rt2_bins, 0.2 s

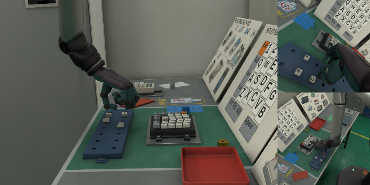R 471 -10 48, 2 -1 -100, 96 -29 2, 10, tips 18 29 107, 18 65 108, 6 44 74, -10 40 65, -22 39 59. Base. Camera 315 -970 341, 21 95 -24, 97 -23 -5

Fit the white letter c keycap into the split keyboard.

0 114 134 121 128 128 128 227 128 128 128 128 128 128 128 128 128 128 128 128 128 128 128 128 128 128
